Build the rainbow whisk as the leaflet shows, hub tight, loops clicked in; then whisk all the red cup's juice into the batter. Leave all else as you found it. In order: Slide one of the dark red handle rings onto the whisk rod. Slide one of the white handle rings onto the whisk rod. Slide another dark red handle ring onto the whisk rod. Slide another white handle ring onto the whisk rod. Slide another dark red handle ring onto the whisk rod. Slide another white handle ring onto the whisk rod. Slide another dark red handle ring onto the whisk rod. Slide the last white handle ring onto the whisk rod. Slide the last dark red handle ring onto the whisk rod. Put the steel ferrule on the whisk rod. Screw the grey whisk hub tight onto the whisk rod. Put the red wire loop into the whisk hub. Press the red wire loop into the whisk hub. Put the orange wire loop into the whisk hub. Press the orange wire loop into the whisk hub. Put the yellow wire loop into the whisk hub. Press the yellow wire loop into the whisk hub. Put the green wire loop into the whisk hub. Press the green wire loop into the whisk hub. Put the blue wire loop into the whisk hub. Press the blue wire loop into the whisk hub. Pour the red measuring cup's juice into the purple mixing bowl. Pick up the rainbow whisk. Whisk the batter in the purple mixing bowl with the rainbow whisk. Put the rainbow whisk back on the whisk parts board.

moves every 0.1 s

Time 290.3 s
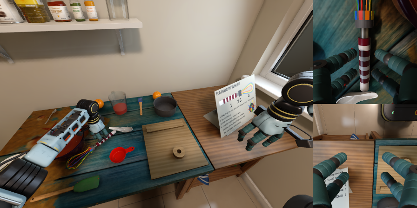C540 R587591309500600500403500478053t519465631i519535631m481535631r481465631e624567249 L421644348496600495420500560027t518523630i519480630m481479630r481520630e411585275

L500524498t500503502i500495502m500495502r500506502
L500521498
L500514498i500488503m500489503
hold
hold
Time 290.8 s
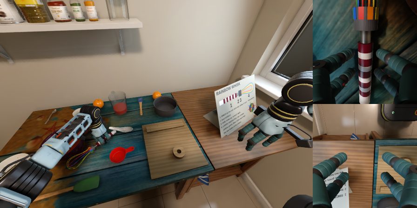C540 R587591309500600500403500478053t519465631i519535631m481535631r481465631e624567249 L421651348496600495419500559033t518525631i519476631m481476631r481524631e413587275

Lr500501500
hold
Lt500494500i500505500m500505500r500494500
L500500499
Lt500494500
